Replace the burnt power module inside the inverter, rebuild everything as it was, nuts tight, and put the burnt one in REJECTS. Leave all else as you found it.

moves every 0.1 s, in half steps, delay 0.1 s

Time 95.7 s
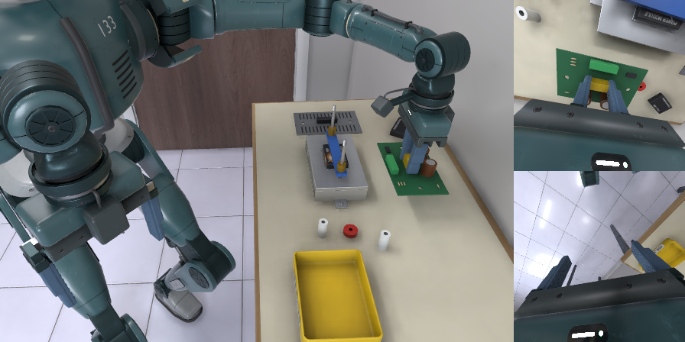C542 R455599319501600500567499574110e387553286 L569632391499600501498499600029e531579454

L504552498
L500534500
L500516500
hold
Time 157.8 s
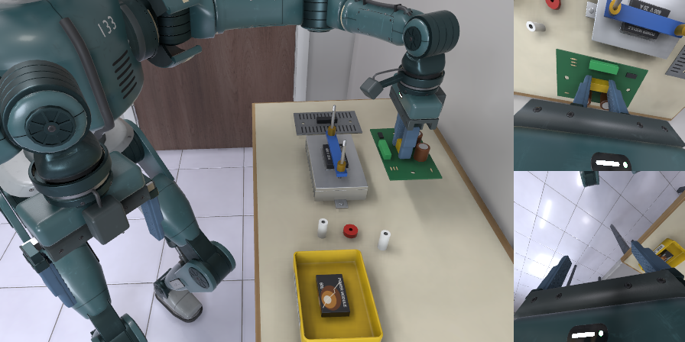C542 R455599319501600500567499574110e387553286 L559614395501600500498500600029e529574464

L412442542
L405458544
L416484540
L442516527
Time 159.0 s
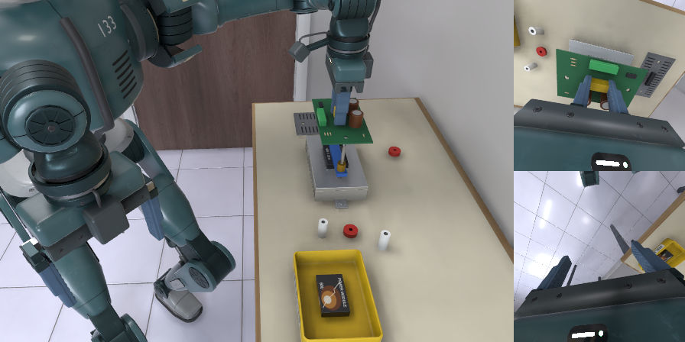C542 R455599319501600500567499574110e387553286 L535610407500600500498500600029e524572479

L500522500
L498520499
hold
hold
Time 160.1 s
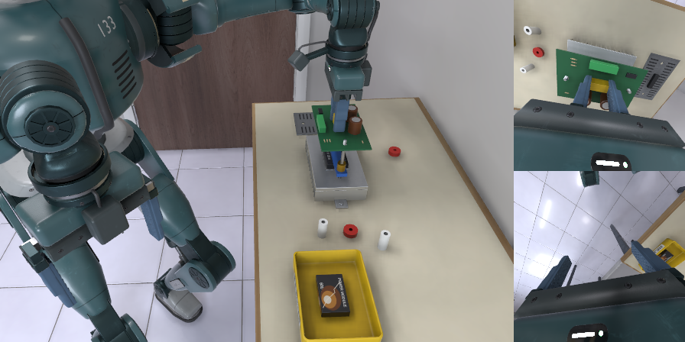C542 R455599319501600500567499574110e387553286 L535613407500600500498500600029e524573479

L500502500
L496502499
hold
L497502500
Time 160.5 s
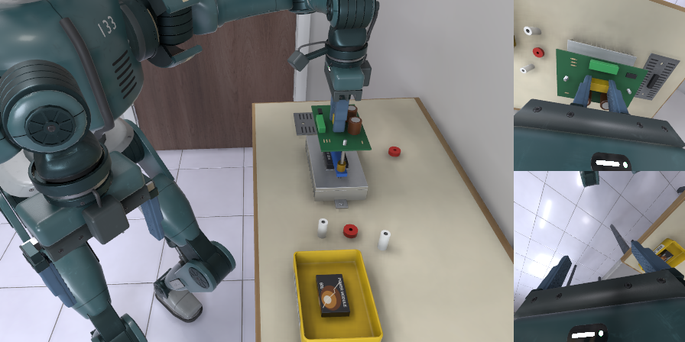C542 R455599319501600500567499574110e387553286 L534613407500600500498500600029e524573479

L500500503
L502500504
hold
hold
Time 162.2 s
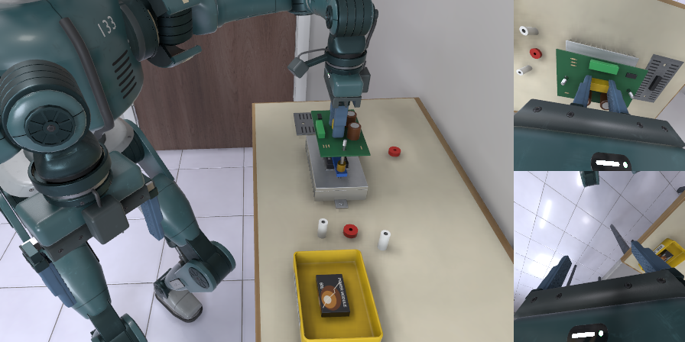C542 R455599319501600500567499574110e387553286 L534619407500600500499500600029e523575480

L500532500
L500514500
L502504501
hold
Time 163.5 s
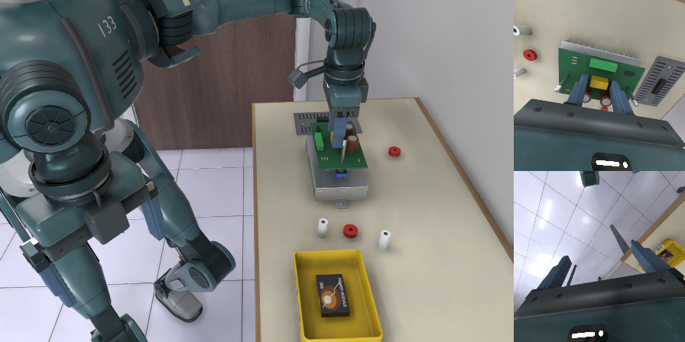C542 R455599319501600500567499574110e387553286 L534618407500600500499500600041e523575480

L507422482
L515442450
L524470419
L530492400e531494399
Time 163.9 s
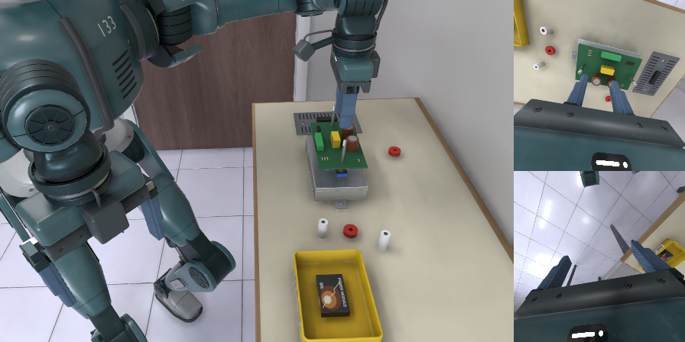C542 R455599319501600500567499574110e387553286 L537605397500600500498500600041e528572468

L532510394e525494394
L533524393
L532538394
L531550399
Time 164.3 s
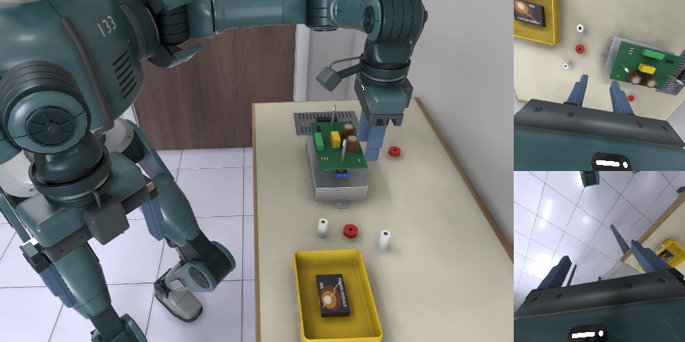C542 R455599319501600500567499574110e387553286 L544609375499600500498500600041e532573446

L526566411
L523584424
L519584445
L510574472
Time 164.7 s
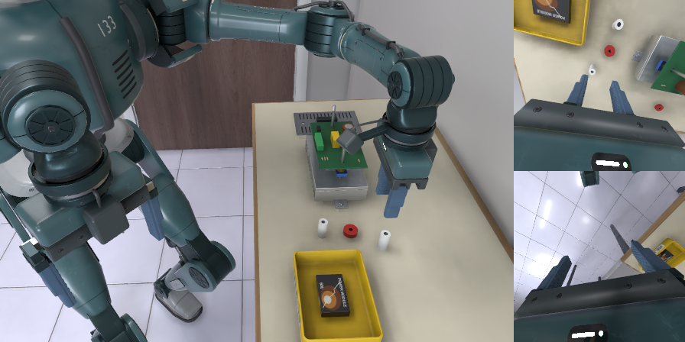C542 R455599319501600500567499574110e387553286 L549625358499600500499500600041e530578430

L505550491
L503524497
L501506498
hold
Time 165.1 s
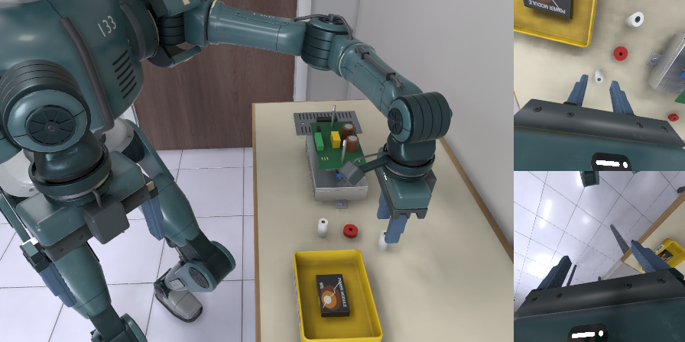C542 R455599319501600500567499574110e387553286 L550631357500600500499500600041e530581429

hold
L500522500e500502500
L500540500
L502540501
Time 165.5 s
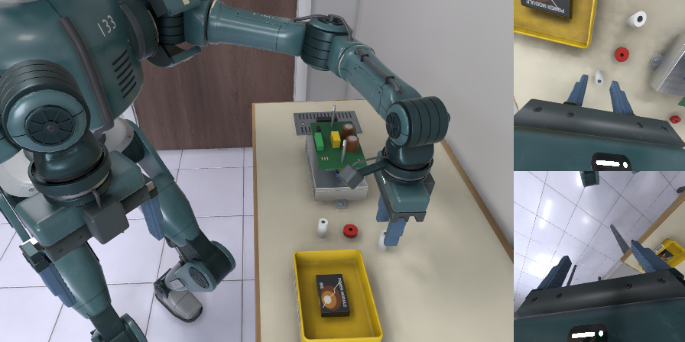C542 R455599319501600500567499574110e387552286 L550636357500600500499500600041e530582429

L500528500
hold
L500504500
hold
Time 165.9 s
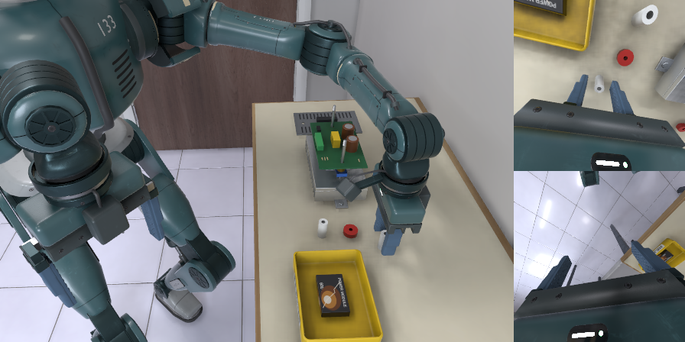C542 R455599319501600500567499574110e387552286 L550639357500600500499500600041e529584429

hold
L500500500500500500468
hold
hold
hold
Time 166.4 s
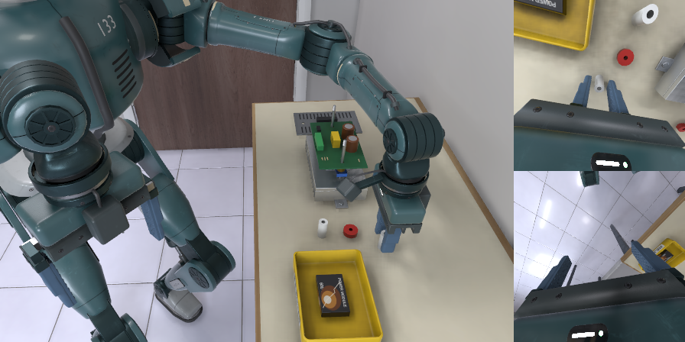C542 R455599319501600500567499574110e387552286 L550639357500600500499500600021e529584429

hold
hold
L500496500
L500488500500500500494
L496472507
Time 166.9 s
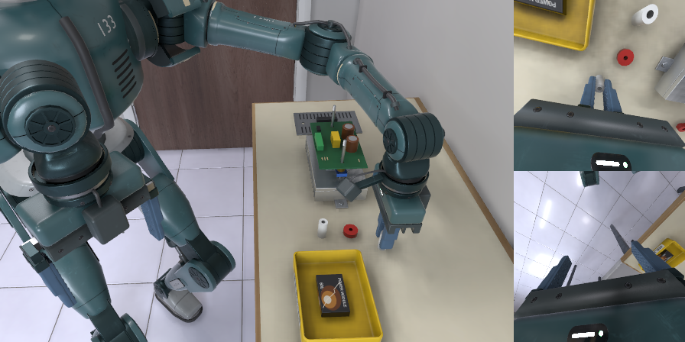C542 R455599319501600500567499574110e387552286 L550639357500600500499500600015e529584429

L491452524
L484432541
L478418562
L471410574e509462572
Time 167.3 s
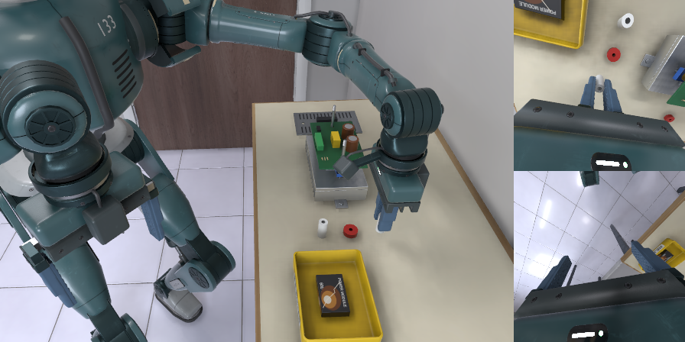C542 R455599319501600500567499574110e387552286 L547627363501600500499500600015e531579439

L467410582
L466414586
Re500502500 L465418590e492464579
L468444580e489462574
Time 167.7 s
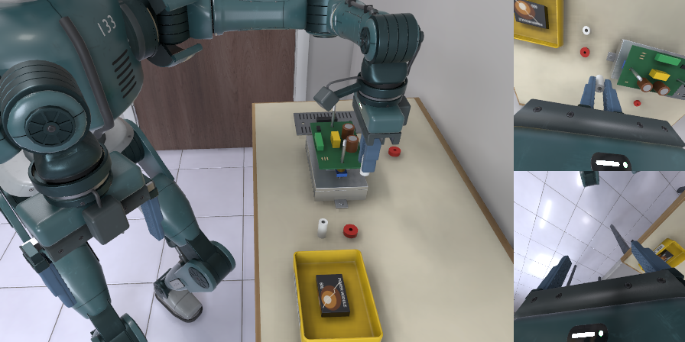C542 R455599319501600500567499574110e387553286 L540608381501600499499501600015e531571455

L475482562
L485506537
L495508516
hold
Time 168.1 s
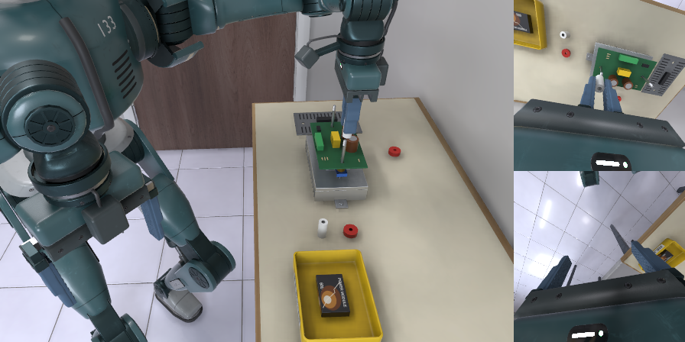C542 R455599319501600500567499574110e387553286 L536604392500600500499500600015e529569464

hold
L500508500
L501516498
L501522498
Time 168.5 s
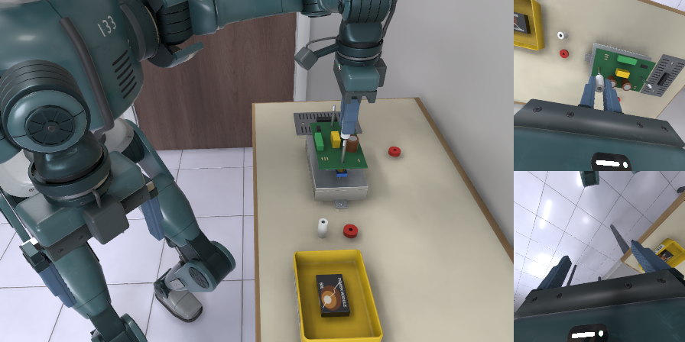C542 R455599319501600500567499574110e387553286 L536606392500600500499500600015e529570465

L500524500
L500522500
L500520500
L500512500
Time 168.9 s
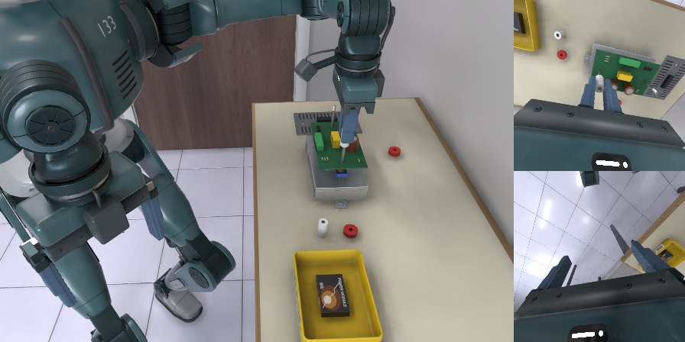C542 R455599319501600500567499574110e387553286 L536610392500600500499500600015e529571465

hold
hold
L502506501
L504504501
hold
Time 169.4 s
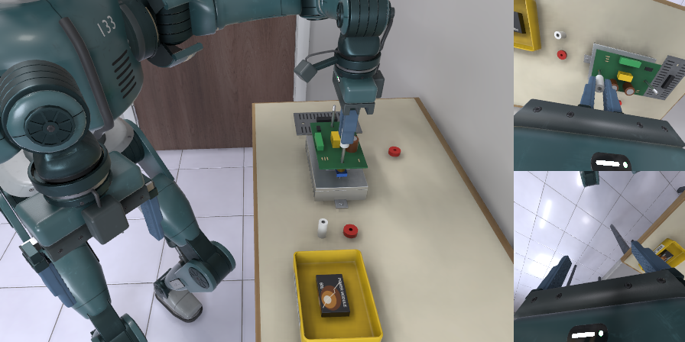C542 R455599319501600500567499574110e387553286 L536610392500600500499500600015e529571465

hold
L499502502
L494502501
hold
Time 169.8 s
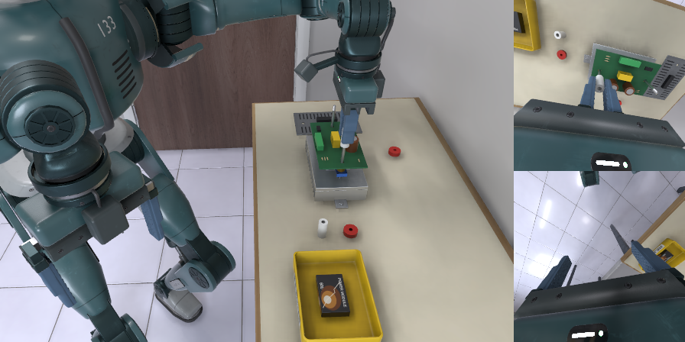C542 R455599319501600500567499574110e387553286 L536610392500600500499500600015e529572465

hold
L499500502
L502500504
hold
hold
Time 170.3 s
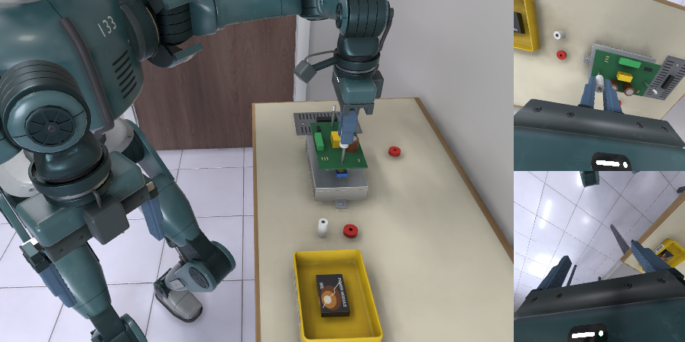C542 R455599319501600500567499574110e387553286 L536610393500600499499501600015e529572466

L500500497
L499500494
hold
L501500496
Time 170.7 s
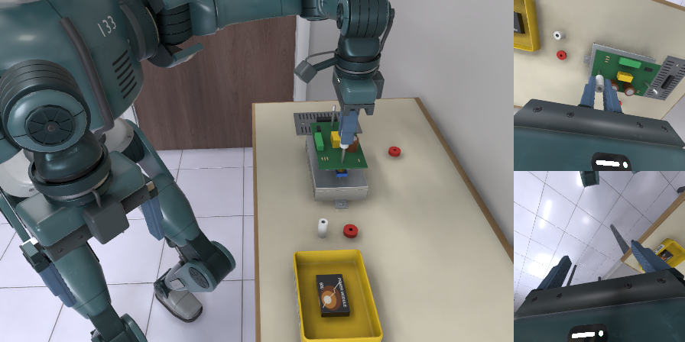C542 R455599319501600500567499574110e387553286 L536610392500600500499500600015e529572465

L501504498
L500506500
hold
hold
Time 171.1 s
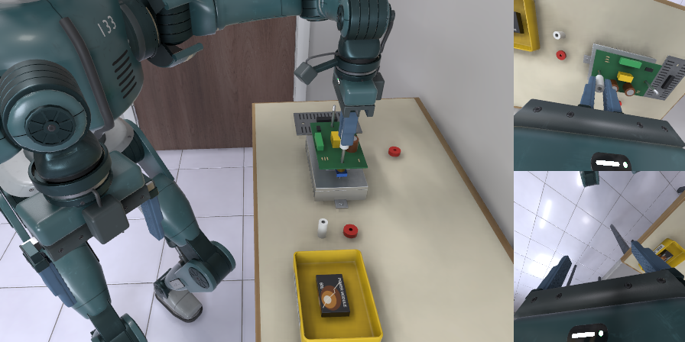C542 R455599319501600500567499574110e387553286 L536611392500600500499500600015e529572465

L500500500
hold
L500504500
L500524500
L500544500
L500544500
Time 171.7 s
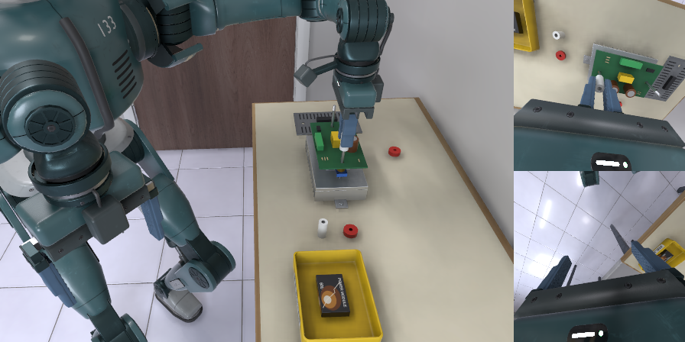C542 R455599319501600500567499574110e387553286 L536615392500600500499500600015e529574466

L500530500
L500516500
hold
hold
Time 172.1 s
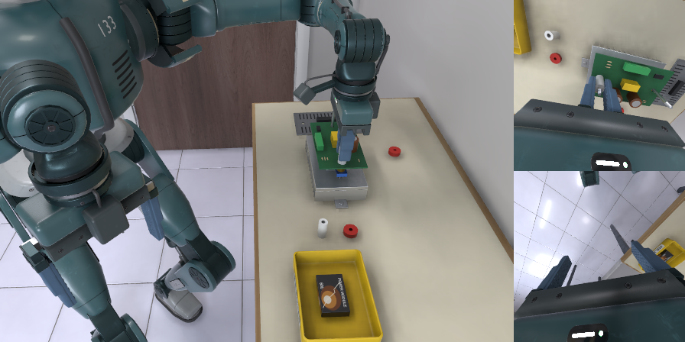C542 R455599319501600500567499574110e387553286 L536620392500600500499500600015e529575466

L500502500500500500513
hold
hold
hold
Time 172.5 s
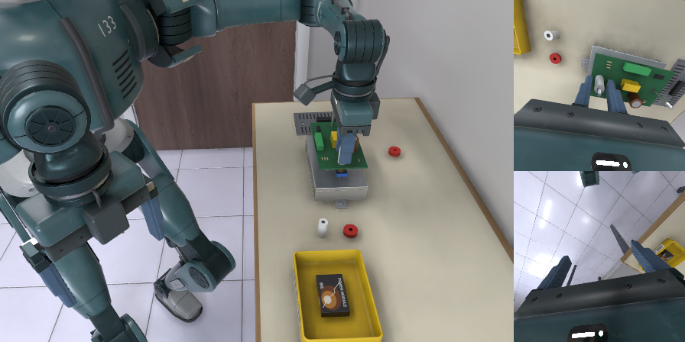C542 R455599319501600500567499574110e387553286 L536620392500600500499500600028e529575466

L500490500
L500476500
L500458500
L500442500
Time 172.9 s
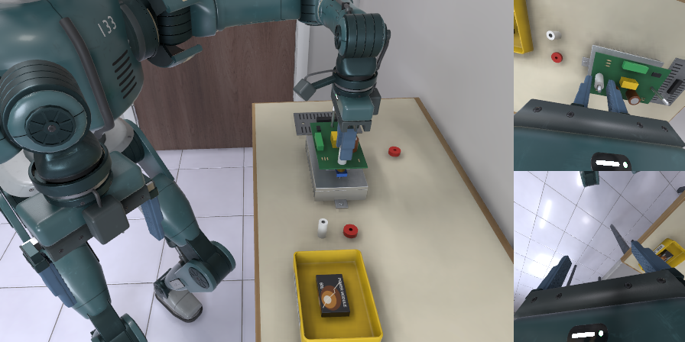C542 R455599319501600500567499574110e387553286 L536615392500600500499500600028e529574466

L492444481
Re500500500 L479464447e513480443
L468498419
L461534406502498501500
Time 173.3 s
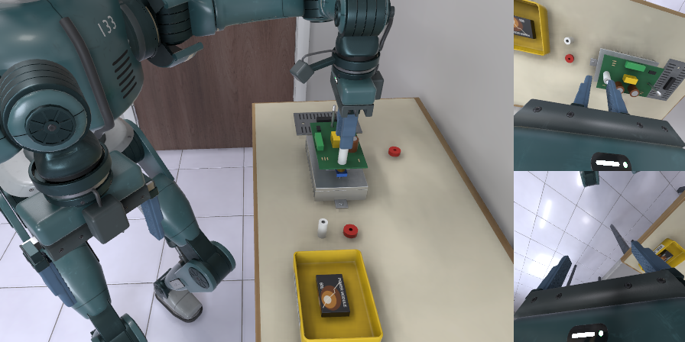C542 R455599319501600500567499574110e387553286 L532608382500600500499500600028e531570456

L462568410
L469588421
L477590443
L487578469
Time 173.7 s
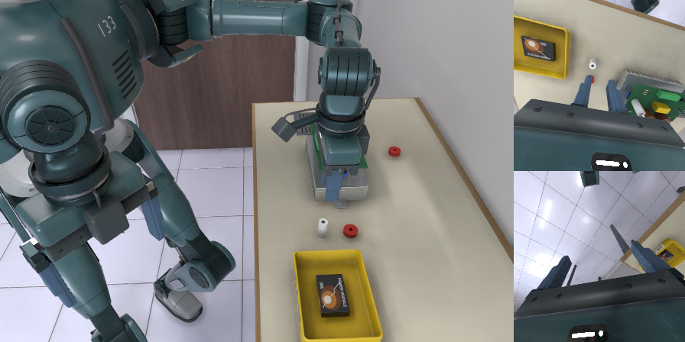C542 R455599319501600500567499574110e387553286 L525624366499600501498499600028e532577440

L494552488
L500524497
hold
hold
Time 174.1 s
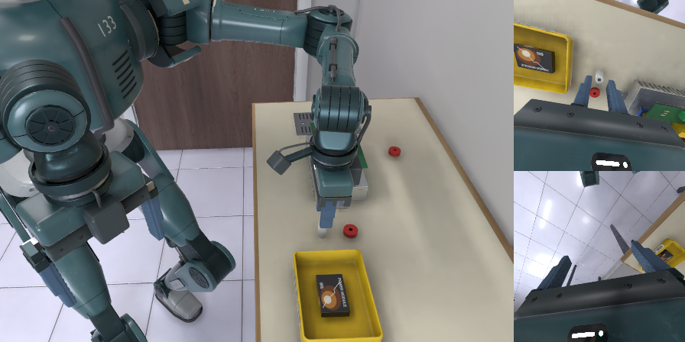C542 R455599319501600500567499574110e387553286 L524632364500600501498499600028e531581439

hold
L500520500e500500503
L500540500
L502540501
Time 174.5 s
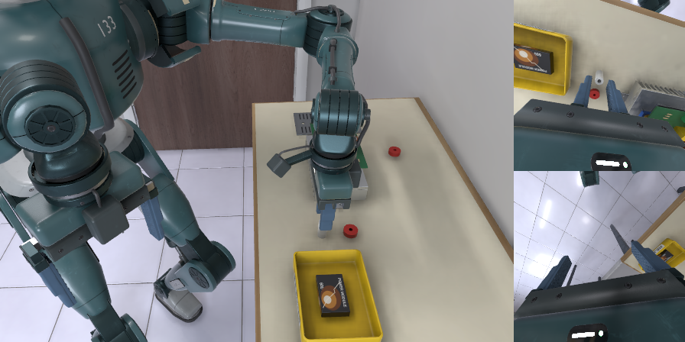C542 R455599319501600500567499574110e387553286 L524636364500600500498500600028e531581439

L500528500
L500514500
hold
hold
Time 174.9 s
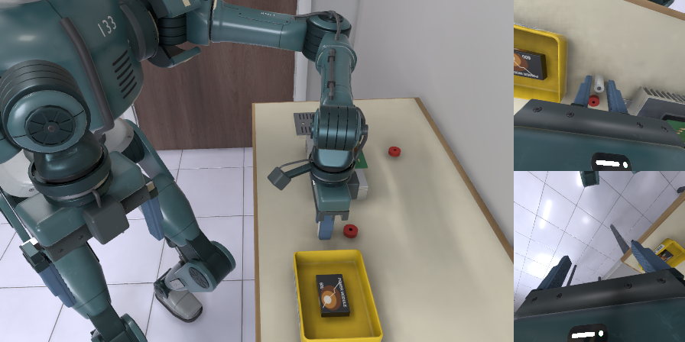C542 R455599319501600500567499574110e387553286 L525639364500600500498500600028e531583439

L500500500500500500481
hold
hold
hold
hold
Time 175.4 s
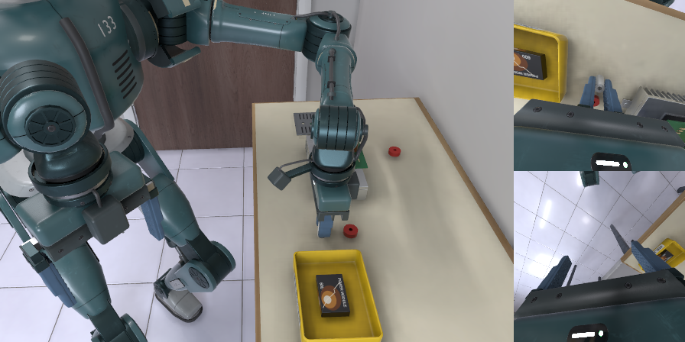C542 R455599319501600500567499574110e387553286 L525639365500600500498500600015e531583439

hold
L500498500500500500494
L500492500
L500480500498500499500
L500458503
L502438510
